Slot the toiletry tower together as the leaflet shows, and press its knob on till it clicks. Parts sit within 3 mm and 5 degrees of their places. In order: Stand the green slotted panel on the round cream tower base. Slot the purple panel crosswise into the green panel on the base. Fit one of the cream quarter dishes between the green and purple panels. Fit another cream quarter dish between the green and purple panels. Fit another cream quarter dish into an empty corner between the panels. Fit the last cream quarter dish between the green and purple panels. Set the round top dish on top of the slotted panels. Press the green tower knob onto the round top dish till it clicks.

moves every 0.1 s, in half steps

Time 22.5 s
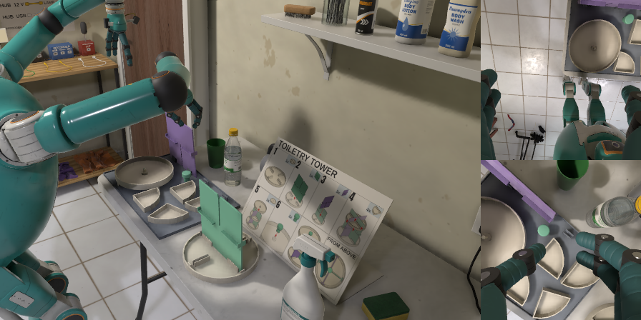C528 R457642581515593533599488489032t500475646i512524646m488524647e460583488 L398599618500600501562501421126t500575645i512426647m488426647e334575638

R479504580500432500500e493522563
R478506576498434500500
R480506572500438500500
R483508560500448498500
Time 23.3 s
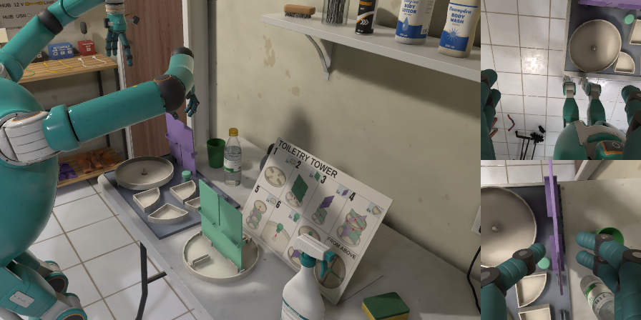C528 R450645604490593535582488555032t500475646i512524646m488524647e455592509 L398599618500600500562501421126t500575645i512426647m488426647e334575638

hold
hold
hold
R502514498
R502528498498500502500
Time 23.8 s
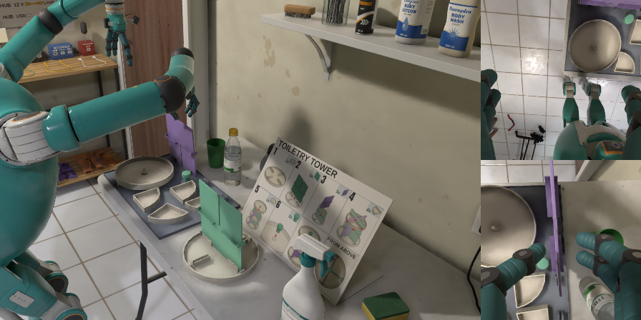C528 R450646604489593535581488557032t500475646i512524646m488524647e456593509 L398599618500600500562500421126t500575645i512426647m488426647e334575638

R500540498
R500544500t500505500i500496500m500495500
R500546500i500495500
R500542500t500505500m500495500
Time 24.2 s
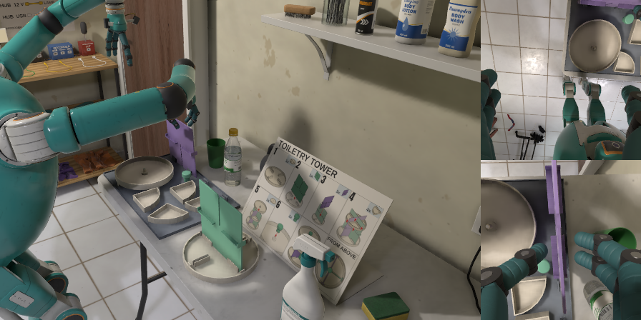C528 R450655604488593534582490557026t500478646i512521646m488521647e456597509 L398599618500600500562500421126t500575645i512426647m488426647e334575638

R500530500t500505500i500495500m500495500
R500520500t500505500i500495500m500495500
Ri500495500m500495500
Rt500507498i500495499m500495499
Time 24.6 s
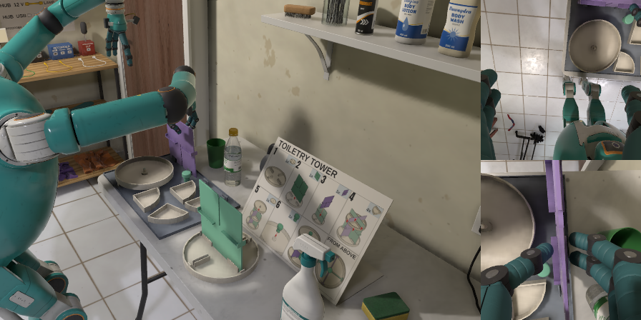C528 R450660604488593534582489557015t500484646i512516646m488516647e456600509 L398599618500600500562500421126t500575645i512426647m488426647e334575638

Rt500503500i500497500m500497500
Rt500505500i500496500m500495500
Ri500496501
Rt500504500i500496500m500495500
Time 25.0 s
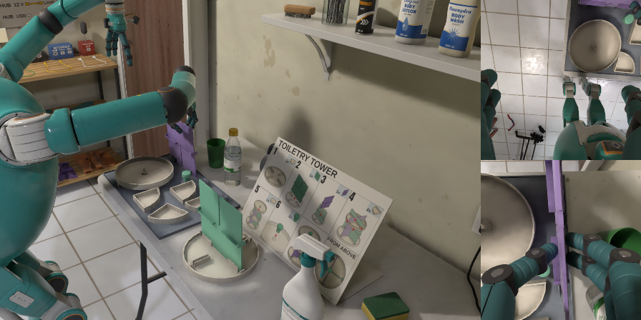C528 R450660604488593534582489557005t500489645i512511647m488511647e457600509 L398599618500600500562500421126t500575645i512426647m488426647e334575638

Rt500505500i500495500m500495500
Ri500494500m500495500
Rt500502499i500498499m500498499
Rt500514492i500489494m500488494
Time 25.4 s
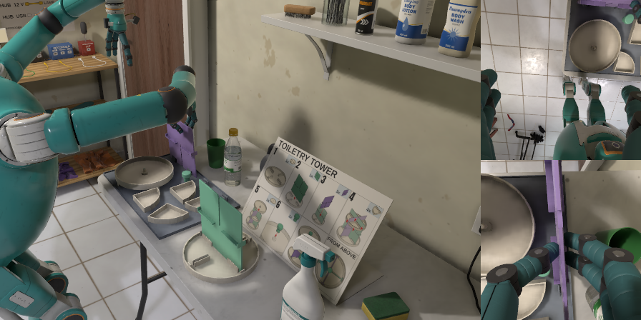C528 R450660604489593534582489557001t500491646i512509647m488508647e457600509 L398599618500600500562500421126t500575645i512426647m488426647e334575638

Rt500526484i500480489m500480489
Rt500531478i500475486m500475485
R500498500t500530479
R500490500m500475486
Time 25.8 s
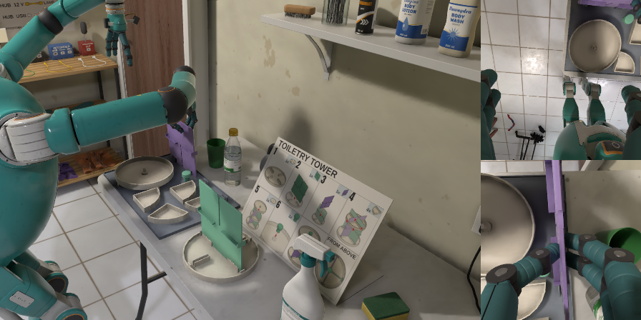C528 R450660604489593534582489557000t500493644i512508646m488507646e457600509 L398599618500600500562500421126t500575645i512426647m488426647e334575638

R500480500
R500464500t500529480
R500452500
R500454500
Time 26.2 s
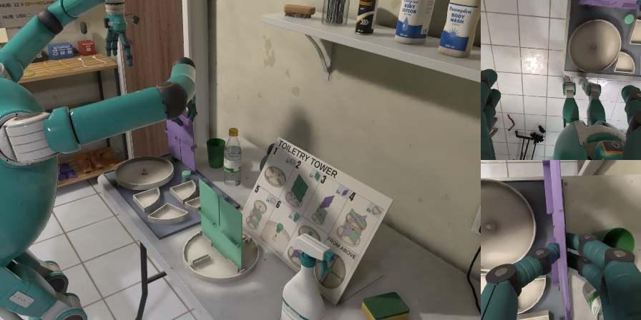C528 R450652604489593534582489557000t500493644i512508646m488507646e456597509 L398599618500600500562500421126t500575645i512426647m488426647e334575638

R500466500
R500482500
hold
hold
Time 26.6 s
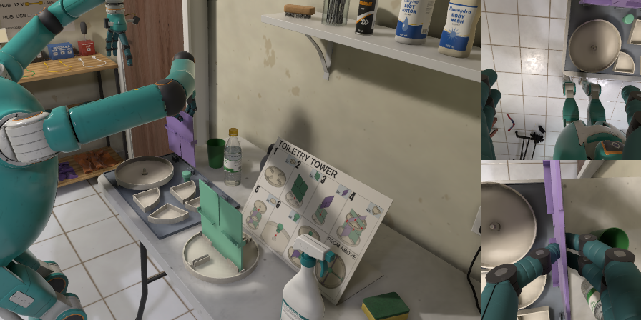C528 R450649604489593534582489557000t500493644i512508646m488507646e456595509 L398599618500600500562500421126t500575645i512426647m488426647e334575638

R501494490500504500500
R502486478500508500500
R508476457502516500500e514472453
R513466439502522502500
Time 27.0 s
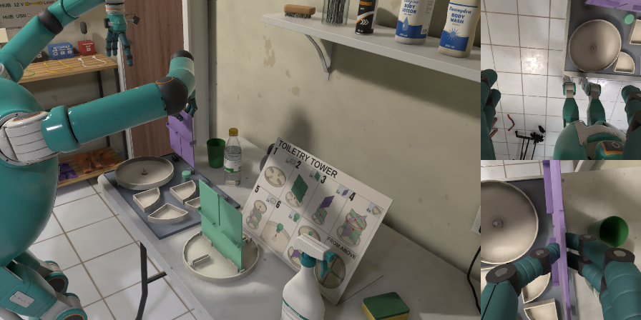C528 R451646599491593535585489552000t500493644i512508646m488507646e458592504 L398599618500600500562500421126t500575645i512426647m488426647e334575638

R515456418502528502500
R517452408502532502500
R516450404502534502500
R516450404500536502500
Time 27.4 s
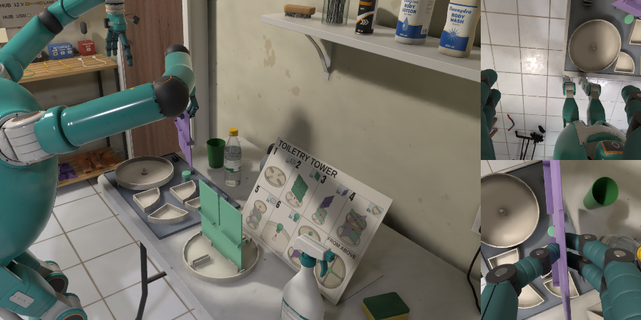C528 R456635578500593538596489527000t500493644i512508646m488507646e461584484 L398599618500600500562500421126t500575645i512426647m488426647e334575638

R516450404500536502500
R518448404500536502500e486468409
R516446404502536502500
R514446407502536500500
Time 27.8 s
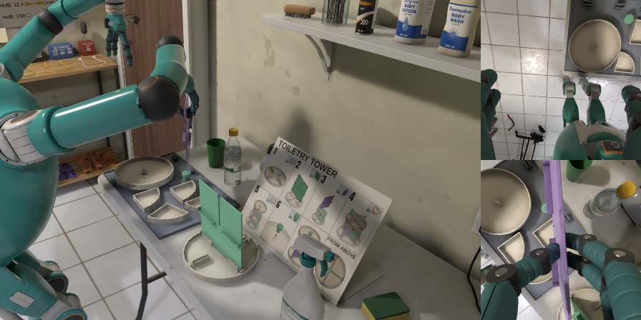C528 R459625560508592537599489504000t500493644i512508646m488507646e458578464 L398599618500600500562500421126t500575645i512426647m488426647e334575638

R516448406500536500500
R516446406500538502500
R516450406500538502500
R518454404502536500500
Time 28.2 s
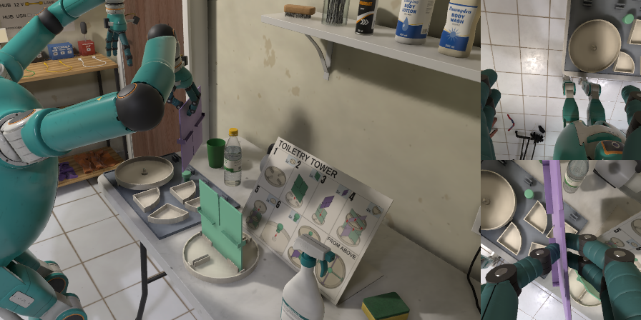C528 R464613537519592534596490473000t500493644i512508646m488507646e453576446 L398599618500600500562500421126t500575645i512426647m488426647e334575638

R522460402502536500500t500529481i500475486
R522466400500538500500
R524472400500536500500
R528478397500536500500
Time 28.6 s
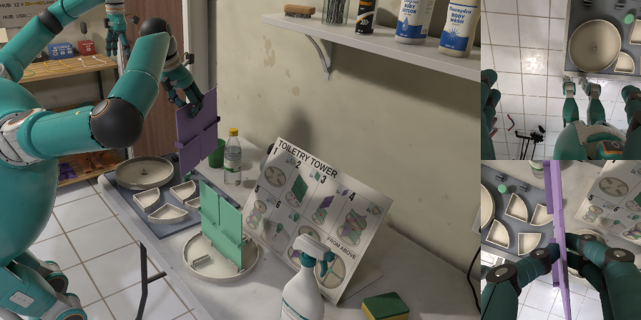C528 R469606515528592528585490448000t500493644i512508646m488507646e445579431 L398599618500600500562500421126t500575645i512426647m488426647e334575638

R530486397500536500500
R532490397500536500500
R532494401502534500500
R530498405500532498500
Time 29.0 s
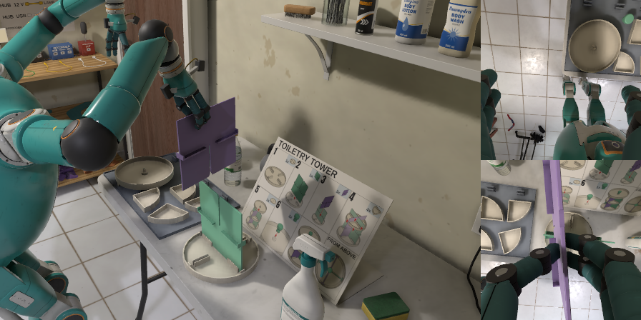C528 R476604493535591521569490428000t500493644i512508646m488507646e436583418 L398599618500600500562500421126t500575645i512426647m488426647e334575638

R525502420500526498500e469522464
R521504438500522500500
R515504461500516500500
R508504477500512500500
